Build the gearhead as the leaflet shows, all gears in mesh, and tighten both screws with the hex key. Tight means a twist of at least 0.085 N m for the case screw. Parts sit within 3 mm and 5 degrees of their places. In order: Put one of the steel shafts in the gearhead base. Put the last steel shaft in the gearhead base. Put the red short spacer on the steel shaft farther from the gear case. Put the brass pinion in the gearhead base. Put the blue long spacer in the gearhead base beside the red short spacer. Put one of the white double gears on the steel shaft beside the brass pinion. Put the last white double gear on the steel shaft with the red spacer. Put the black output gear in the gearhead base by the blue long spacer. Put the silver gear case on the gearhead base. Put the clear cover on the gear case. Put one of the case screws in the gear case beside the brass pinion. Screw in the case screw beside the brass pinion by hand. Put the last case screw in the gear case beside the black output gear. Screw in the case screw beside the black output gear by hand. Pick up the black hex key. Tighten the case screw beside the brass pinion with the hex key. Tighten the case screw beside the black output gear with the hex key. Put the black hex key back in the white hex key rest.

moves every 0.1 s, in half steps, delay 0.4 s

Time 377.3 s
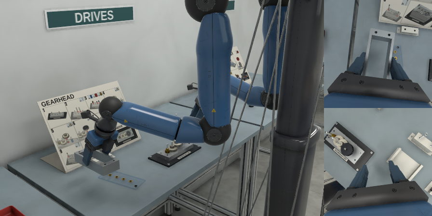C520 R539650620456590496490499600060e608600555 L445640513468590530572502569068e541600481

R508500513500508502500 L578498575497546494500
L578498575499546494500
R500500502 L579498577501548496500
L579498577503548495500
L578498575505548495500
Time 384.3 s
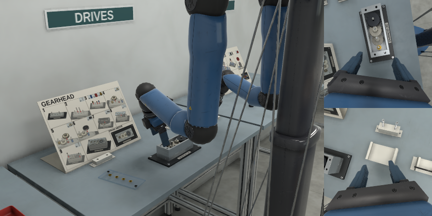C520 R548651637452587512525500597060e606600555 L498647564521594526541515410086e531601483

L425510422487556519500
L433526431487550517500
L447540444488540512500
L465546466491526508500
L480546481495514505500
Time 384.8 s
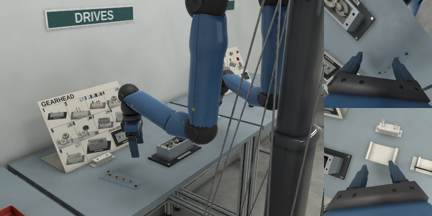C520 R548651637452587512525500597060e606600555 L476648541508599510483512402086e531601483

L492536491
L498520498
L500508500500500502500
hold
hold
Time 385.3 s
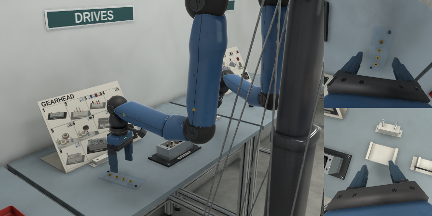C520 R548651637452587512525500597060e606600555 L463658528501600500453501412086e529601484

hold
L498506502
L498514502
L498524500
L500532500500502500500
